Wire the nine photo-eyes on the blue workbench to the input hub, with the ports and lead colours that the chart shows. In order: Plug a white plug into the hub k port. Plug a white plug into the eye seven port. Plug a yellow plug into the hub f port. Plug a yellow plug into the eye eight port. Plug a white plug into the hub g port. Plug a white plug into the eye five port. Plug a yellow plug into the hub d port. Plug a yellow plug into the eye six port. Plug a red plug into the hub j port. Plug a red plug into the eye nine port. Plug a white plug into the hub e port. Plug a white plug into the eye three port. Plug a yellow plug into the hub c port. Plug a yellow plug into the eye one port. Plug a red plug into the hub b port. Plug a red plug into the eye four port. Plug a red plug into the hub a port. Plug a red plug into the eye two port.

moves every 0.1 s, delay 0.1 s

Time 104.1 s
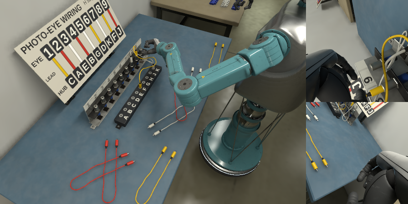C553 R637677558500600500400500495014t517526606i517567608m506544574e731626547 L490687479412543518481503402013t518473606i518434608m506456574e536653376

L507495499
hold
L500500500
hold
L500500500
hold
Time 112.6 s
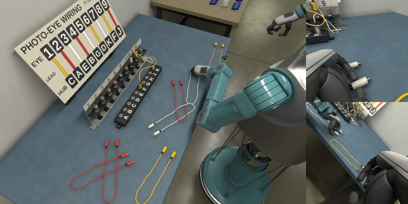C553 R667677494500600500403500525014t517526606i517567608m506544574e754626456 L572726474515582556597500475006t518469606i518439608m506456574e564695372

Lt499498500i500505500
Lt499499500i500502500
Lt500493496i501506496m500500499
Lt502485492i503513492m500500497
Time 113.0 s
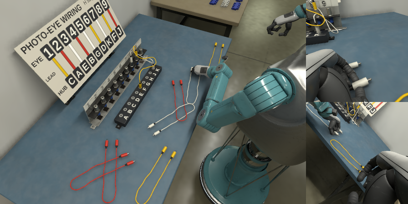C553 R667677494500600500403500525014t517526606i517567608m506544574e754626456 L572726474515582556597500475004t518468607i518442608m507456574e564695372

L500500500t502483490i503515490
L500495500t501487493i502512493m500500497
L500489500t502486494i503513493m500500497
L498479500499501501500t501488495i500512494m500500497
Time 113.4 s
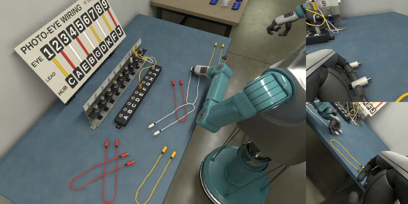C553 R667677494500600500403500525014t517526606i517567608m506544574e754626456 L572725474515582555597500475001t517465605i523443607m507456570e564695372

L496470499498502501500t502492497i498509496m500500497
L491462498495503502500t502492496m500500497e485490511
L485457497492505503500m500500497
L481455496490507503500t502489494i503511493m500500497
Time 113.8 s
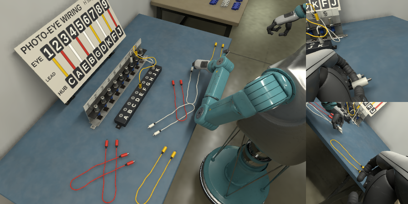C553 R667677494500600500403500525014t517526606i517567608m506544574e754626456 L569711473515585551596501471001t518466606i518443608m507456566e559691377

L480454495489507504500t502487493i503513492m500500497
L481453495489507505500t502485492i501515490m500499498
L481454495488508505500t503483491i499516489e478473525
L478460495487509506500t503481489i503518488
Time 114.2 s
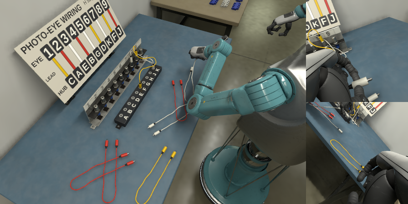C553 R667677494500600500403500525014t517526606i517567608m506544574e754626456 L561691470514593535592501461001t518465606i519443607m507455563e550682386

L475467494485509507500t503483491i503516490
L471480493483511510500t502487493i502513492m500500499
L467492492480514513500t502491496i502509495
L465498491479515515500t501492496
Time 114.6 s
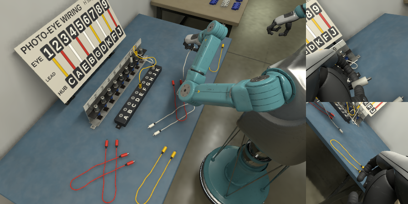C553 R667677494500600500403500525014t517526606i517567608m506544574e754626456 L549680466504599510584502446001t518465606i520443607m507455562e541670391

L465500491480515517500i500509495
L466501490481515518500t501490495i500510494
L466501489483515519500
L466501489484515520500t502492496i502509495
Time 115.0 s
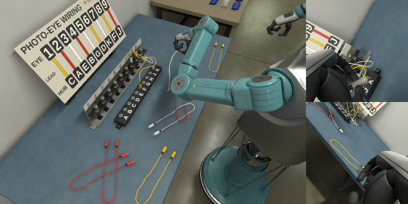C553 R667677494500600500403500525014t517526606i517567608m506544574e754626456 L532680461478596482569503428001t518466606i518443607m507455562e532662389

L466502489485515521500m500500501
L466503488486515521500
L466505488488514521500e483489478
L466513488490512519500
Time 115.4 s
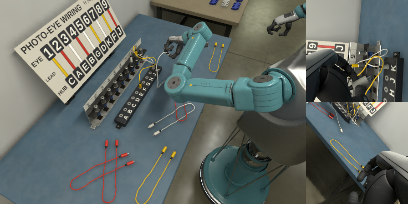C553 R667677494500600500403500525014t517526606i517567608m506544574e754626456 L518680456448581472553504415002t519466606i519443608m507455563e527658384

L466522487493510516500
L467530487495509514500
L467534488496508512500t501490496i502510494
L468535488496507511500
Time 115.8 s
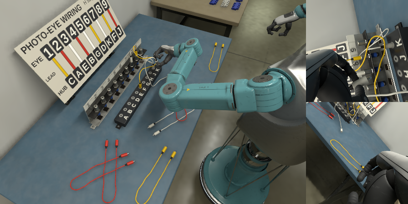C553 R667677494500600500403500525014t517526606i517567608m506544574e754626456 L501690450424559474536505407002t519466606i519443608m507455563e522658370

L471533489497506509500t501488494i502512492
L479530492499504506500t501486493i501514491
L486525495500502503500t502484491i503516490
L492518498i503515491
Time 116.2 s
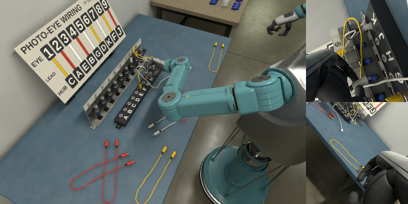C553 R667677494500600500403500525014t517526606i517567608m506544574e754626456 L489703446416549478528505404001t519466606i519443607m507455563e522662365

L495512499t501489495i502511494m500499499
L498506499t501492496i502509495
Lm500500499
L500500500
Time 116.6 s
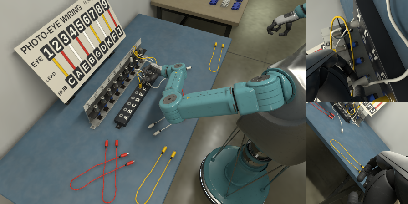C553 R667677494500600500403500525014t517526606i517567608m506544574e754626456 L487707446415548478528505404002t519466606i519443607m507454562e523663364

hold
hold
L500502500499500503500e500499504
L499503500497500506500
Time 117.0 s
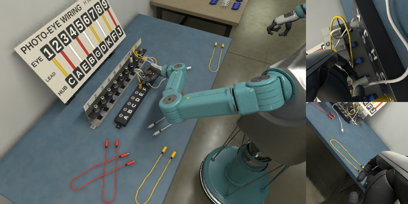C553 R667677494500600500403500525014t517526606i517567608m506544574e754626456 L487707446415548478528506404002t519466606i519443607m507455562e523662365

L498504501496500507500
L499506500497500507500
L500507500498500505500t500490495i501510495m500500501
L500507499
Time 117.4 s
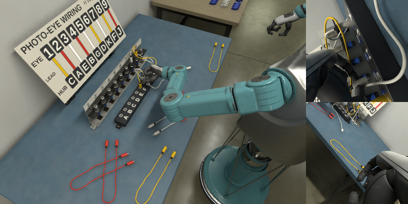C553 R667677494500600500403500525014t517526606i517567608m506544574e754626456 L487709446411538476527504404002t519466606i519443607m507455562e524664367

L500506499
L500505499
Lt501489495i502511494
Lt502487494i503513493
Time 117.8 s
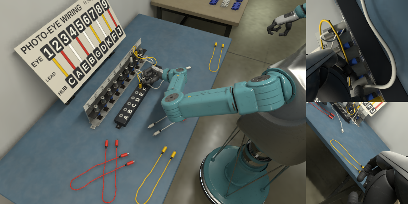C553 R667677494500600500403500525014t517526606i517567608m506544574e754626456 L487711445410537476528504404002t518466606i518443608m507455563e525665367

Lt502485492i503515491
Lt503483491i504517490
Lt503480488i505519487
L500504499t503479487i505520486
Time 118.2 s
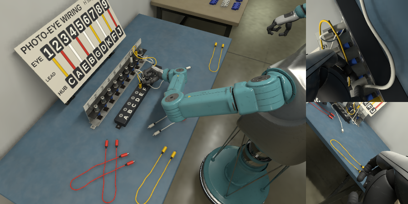C553 R667677494500600500403500525014t517526606i517567608m506544574e754626456 L487711445410537476528504404001t517465606i519443608m507455563e525665367

L500506499t503479488
L501507498
L501508498
L501509498
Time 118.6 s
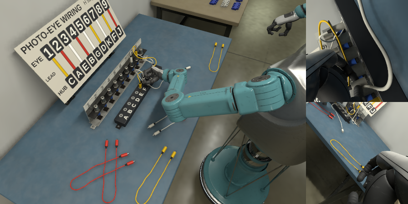C553 R668677494500600500403500525014t517526606i517567608m506544574e754626456 L487712445410537476528504404001t517465605i518443608m507455563e525666368

L501510497
L500511497
L500512497
L500511497
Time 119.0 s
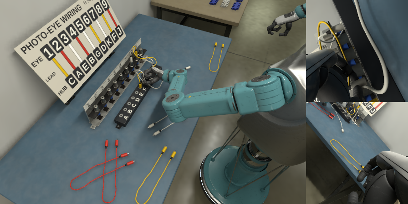C553 R668677494500600500403500525014t517526606i517567608m506544574e754626456 L487713445410537476528505404001t516465605i518443608m507455563e526666368

hold
L500506498
L500504499
L500502499
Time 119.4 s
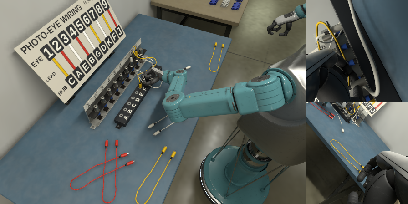C553 R668677494500600500403500525014t517526606i517567608m506544574e754626456 L487713445410538476528505404001t516465605i518443608m507455563e525666368

L500501499
L500501499
hold
L501501499
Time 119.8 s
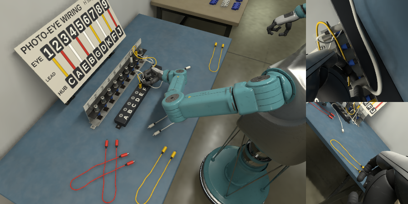C553 R667677494500600500403500525014t517526606i517567608m506544574e754626456 L487713446410538476527504404001t517465605i519443608m507455563e525666368

hold
hold
Lt502485492i503515491m500501503
Lt501495498i501504497m500502507
Lt501503501i500496500m500501506
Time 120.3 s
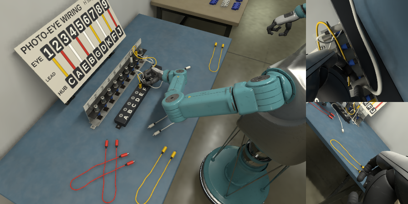C553 R667677494500600500403500525014t517526606i517567608m506544574e754626456 L487713445410537476528504404001t517465606i519443608m507456564e525666368

Lt501504501i499495500m500501508
Li499496500m500500506
L500500500t500503501i499496500
L504498501t500501500i500499500
